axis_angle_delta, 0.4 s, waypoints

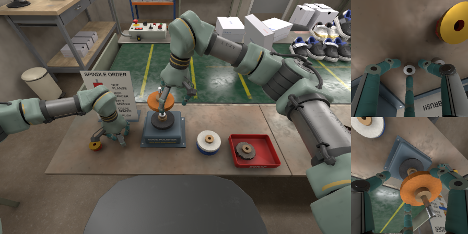R 510 22 991, -1 20 -98, -1 98 20, 98, tips 0 -54 147, 53 25 146, -53 25 146. L 465 244 800, 0 0 -100, 0 100 0, 44, tips 0 30 147, 26 -15 147, -26 -15 147. Base. Head 0 50. Camera 104 1 1383, 64 0 -77, 0 -100 0

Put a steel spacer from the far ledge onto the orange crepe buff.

right position: 0.0 -0.1 -5.8; rotation: 1.00 0.02 0.00 2.9; gripper: 8.3; thumb: 0.0 0.0 0.0; index: -1.4 -0.3 0.0; middle: 1.4 -0.3 0.0
left position: 0.0 0.0 0.0; gripper: 4.4; thumb: 0.0 0.0 -0.1; index: 0.0 0.0 0.0; middle: 0.0 0.0 0.0
base: 0.0 0.0 0.0
head: 0.0 -0.1
